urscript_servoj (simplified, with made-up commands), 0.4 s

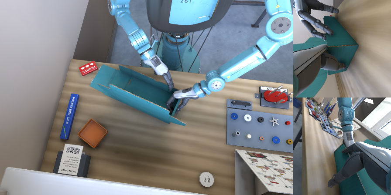R joints -13 17 -6 136 28 -56 -15, 383 -152 51, 28 17 -94, 81 49 33, 96, tips 15 -12 123, 23 104 125, 4 106 125. L joints 91 4 -125 74 48 0 -12, 535 -110 28, 61 -27 -75, 40 92 -1, 4, tips 12 -48 124, 21 -65 124, 5 -68 123. Torso joints 268. Base. Camera 785 -275 969, -33 4 -94, 11 99 0
right: servoj([-0.2280, 0.2947, -0.1126, 2.3704, 0.4849, -0.9763, -0.2683])
right: rq_move(0)
right: set_thumb([0.015, -0.012, 0.123])
right: set_index([0.023, 0.104, 0.125])
right: set_middle([0.004, 0.106, 0.125])
left: servoj([1.5918, 0.0678, -2.1888, 1.2935, 0.8350, 0.0071, -0.2049])
left: rq_move(244)
left: set_thumb([0.012, -0.048, 0.124])
left: set_index([0.021, -0.065, 0.124])
left: set_middle([0.005, -0.068, 0.123])
set_torso([0.268])
set_base([0.000, 0.000, 0.0000])

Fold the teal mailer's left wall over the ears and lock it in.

right: servoj([-0.1105, 0.3948, -0.0055, 2.4170, 0.6928, -1.1600, -0.1757])
right: set_thumb([0.015, -0.013, 0.123])
right: set_index([0.016, 0.114, 0.120])
right: set_middle([0.005, 0.107, 0.125])
left: servoj([1.5588, 0.0919, -2.1542, 1.2920, 0.8099, 0.0076, -0.2293])
left: rq_move(255)
left: set_thumb([0.018, -0.076, 0.109])
left: set_index([0.020, -0.048, 0.119])
left: set_middle([0.005, -0.066, 0.123])
set_base([0.000, 0.000, 0.0003])
